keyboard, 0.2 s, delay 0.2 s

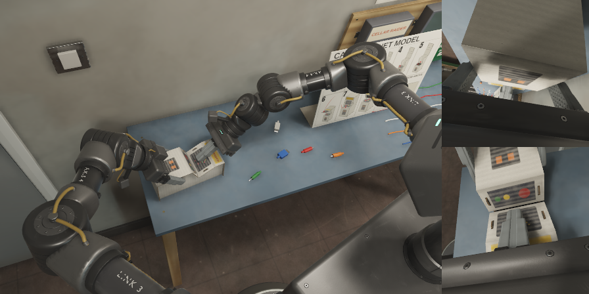R -6 897 562, -65 69 -33, -45 0 89, 0. L -85 895 524, 57 77 28, -44 0 90, 95. Camera 979, 5 83 55, 100 -6 0

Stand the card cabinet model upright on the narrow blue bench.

R> a2 r6 s1 L> x4
